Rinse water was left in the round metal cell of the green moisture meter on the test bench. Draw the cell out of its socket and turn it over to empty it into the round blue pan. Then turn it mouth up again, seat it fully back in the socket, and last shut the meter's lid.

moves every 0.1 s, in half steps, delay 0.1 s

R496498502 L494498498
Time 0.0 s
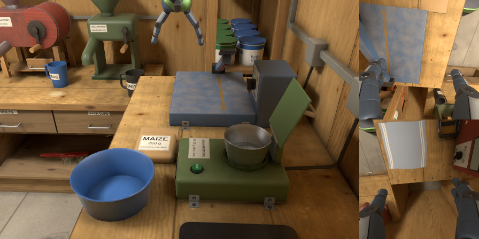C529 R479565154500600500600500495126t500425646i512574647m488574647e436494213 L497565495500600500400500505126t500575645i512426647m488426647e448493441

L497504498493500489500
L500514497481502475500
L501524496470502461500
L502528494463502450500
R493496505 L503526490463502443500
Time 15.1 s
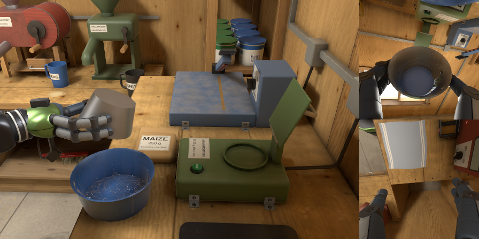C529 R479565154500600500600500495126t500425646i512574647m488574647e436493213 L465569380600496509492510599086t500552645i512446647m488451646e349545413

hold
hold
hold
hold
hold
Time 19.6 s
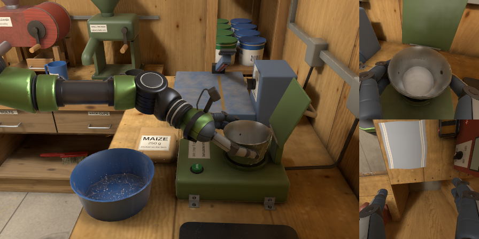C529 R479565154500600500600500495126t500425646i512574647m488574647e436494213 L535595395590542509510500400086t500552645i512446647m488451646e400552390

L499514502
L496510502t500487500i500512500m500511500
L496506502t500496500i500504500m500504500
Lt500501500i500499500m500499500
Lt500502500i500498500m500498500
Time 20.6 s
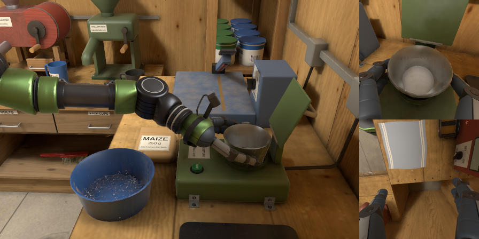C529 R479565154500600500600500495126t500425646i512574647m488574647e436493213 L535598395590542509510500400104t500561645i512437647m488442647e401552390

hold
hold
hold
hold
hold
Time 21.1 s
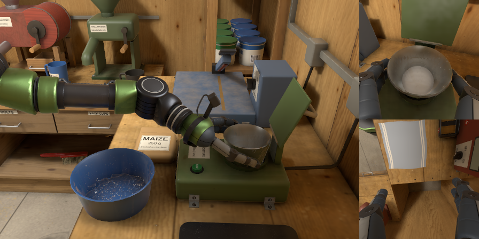C529 R479565154500600500600500495126t500425646i512574647m488574647e436494213 L535598395590542509510500400113t500566645i512435647m488436647e401552390

hold
L499498502
hold
hold
hold
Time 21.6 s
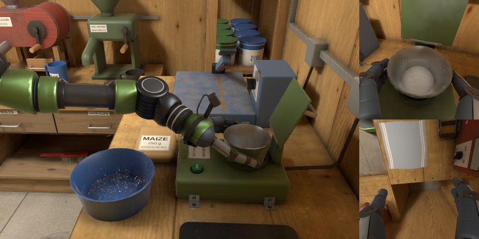C529 R479565154500600500600500495126t500425646i512574647m488574647e436494213 L535597395590542509510500400113t500566645i512435647m488436647e401552390

hold
hold
hold
L498498503
hold
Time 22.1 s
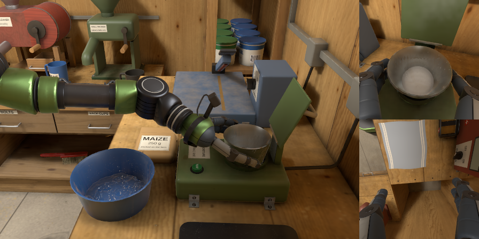C529 R479565154500600500600500495126t500425646i512574647m488574647e436494213 L535597395590542509510500400113t500566645i512435647m488436647e401552390

hold
hold
hold
L496494502
L487474500t500502501i500499500m500498500
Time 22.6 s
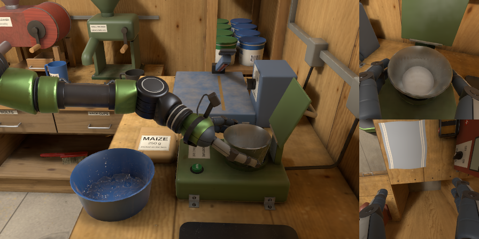C529 R479565154500600500600500495126t500425646i512574647m488574647e436494213 L535597395590542509510500400113t500566645i512435647m488436647e401552390

L479450501
L483420505496498502500t500501500
L498394509490496503500
L519380508485494513500
L536376503480494522500
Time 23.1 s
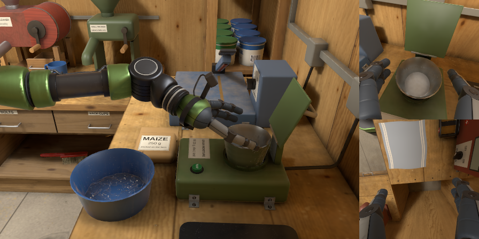C529 R479565154500600500600500495126t500425646i512574647m488574647e436494213 L533587395590543509510498401116t500567645i512434647m488434646e397553390

L551384499477490536500
L557396499477486546500
L557412502478478554500
L555426505481474556500
L551438509486468557500
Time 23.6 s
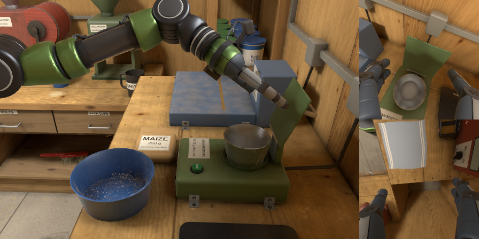C529 R479565154500600500600500495126t500425646i512574647m488574647e436493213 L543565395576564507520487403116t500567645i512434647m488434646e413548392

L550446517491464554500
L555464528496462550500
L557486537503462545500
L550516534505472532500
L534538524506484518500
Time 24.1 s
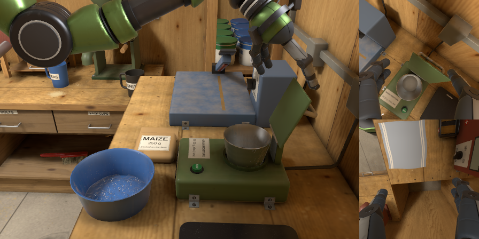C529 R479565154500600500600500495126t500425646i512574647m488574647e436494213 L554557400542589518549495413116t500567645i512434647m488434646e438534394

L510550513
L487546510503498502500
L464524507
L447500507
L431486507
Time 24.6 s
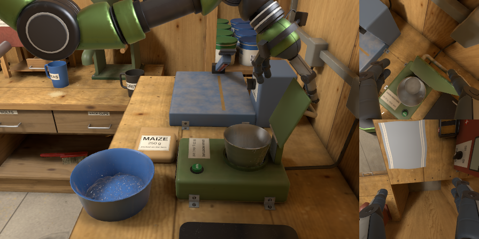C529 R479565154500600500600500495126t500425646i512574647m488574647e436494213 L556565402536591523553500415116t500567645i512434647m488434646e441531394

L418482507
L407490509
L399498510t500500501
L396514510
L399526510
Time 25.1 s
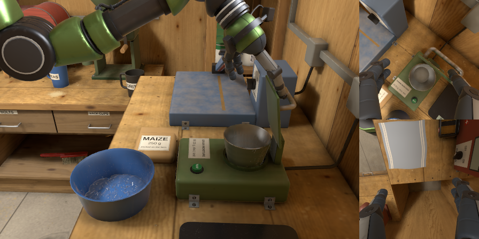C529 R479565154500600500600500495126t500425646i512574647m488574647e436494213 L540562403536590523553500415116t500568645i512434647m488434646e429540393

L407542509t500499500
L415554508
L428566507
L441570507
L455568505
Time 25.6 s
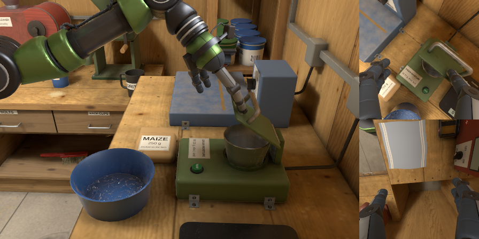C529 R479565154500600500600500495126t500425646i512574647m488574647e436494213 L521571404536590523553500415116t500567646i512434647m488434646e411549392

L468562505
L479552504
L486542502
L492532501
L494524501
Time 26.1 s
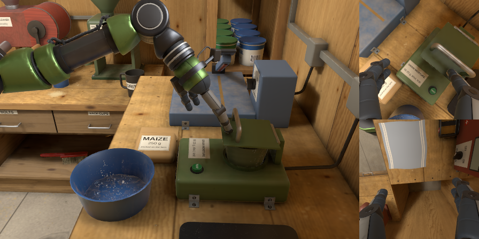C529 R479565154500600500600500495126t500425646i512574647m488574647e436493213 L515583405536590523553500415116t500567646i512434647m488434646e403552391

L496514502
hold
hold
hold
hold
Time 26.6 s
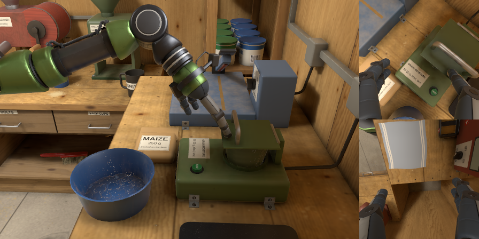C529 R479565154500600500600500495126t500425646i512574647m488574647e436493213 L515586405537590522553499415116t500567645i512434647m488434646e402552390

hold
hold
hold
L486486499
L472466493t500504500i500495500m500496500
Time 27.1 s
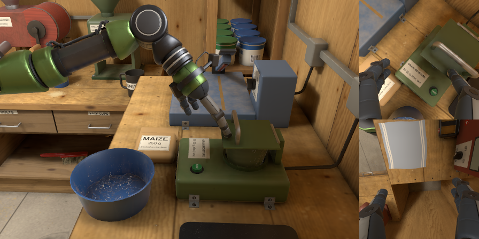C529 R479565154500600500600500495126t500425646i512574647m488574647e436493213 L515586405537590522553499415116t500567645i512434647m488434646e401552390

L454438487t500508500i500492500m500492500
L440418483
L431408481
L431408484
L441422487
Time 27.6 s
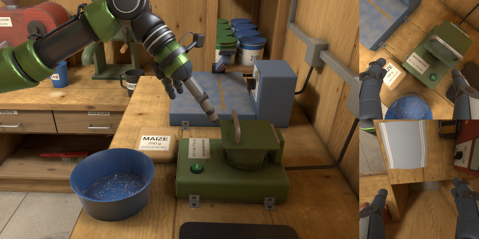C529 R479565154500600500600500495126t500425646i512574647m488574647e436493213 L505573401536590523553500415126t500575645i512426647m488426646e396553389

L455440490
L471464495
hold
hold
hold
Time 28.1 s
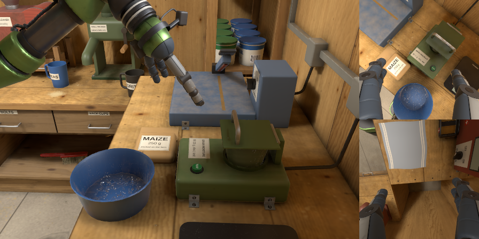C529 R479565154500600500600500495126t500425646i512574647m488574647e436493213 L498563399536590523553500415126t500575645i512426647m488426646e393554388

hold
hold
hold
hold
hold
